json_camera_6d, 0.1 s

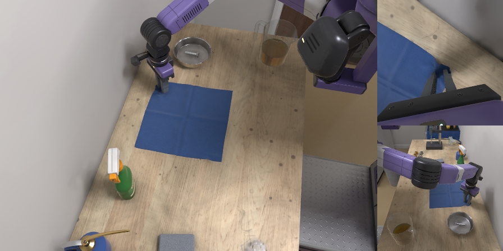R -96 -144 1184, 1 52 86, -55 -71 44, 21. Camera 950, -1 -52 -86
{"arm": {"position": [-0.096, -0.144, 1.184], "rotation": [-0.837, 0.474, -0.274, -0.547, -0.712, 0.440], "gripper": 0.021}}

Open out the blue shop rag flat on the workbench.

{"arm": {"position": [-0.097, -0.146, 1.184], "rotation": [-0.837, 0.474, -0.274, -0.547, -0.713, 0.439], "gripper": 0.021}}
